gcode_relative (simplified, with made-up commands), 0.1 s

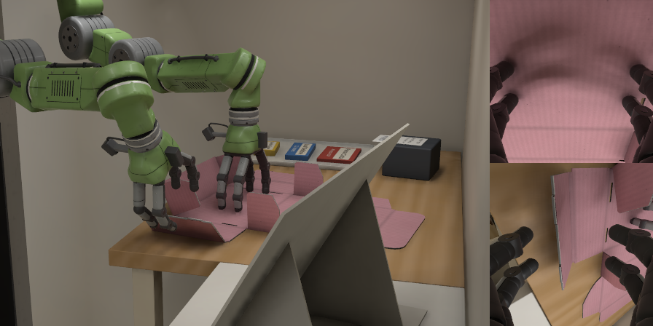R 535 -242 77, 5 53 -85, 7 84 53, 72, tips 19 -44 146, 18 44 147, -18 44 147, -18 -45 146. L 565 25 17, 1 -1 -100, 9 100 0, 112, tips 19 64 147, 18 -64 147, -18 -65 147, -18 65 147. Base. Camera 1074 -1336 464, -34 91 -25, 94 35 0

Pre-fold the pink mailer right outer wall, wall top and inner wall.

T1 G91 G1 X-0.6 Y2.6 Z-8.4 A2.2 B0.1 C-0.1 S70.0
T1 M100 (thumb) 0.0 2.4 0.1
T1 M100 (index) 0.0 -2.3 0.0
T1 M100 (middle) 0.0 -1.9 -0.1
T1 M100 (ring) 0.0 2.8 0.0
T2 G91 G1 X0.0 Y0.0 Z0.0 A0.0 B0.0 C0.0 S108.9
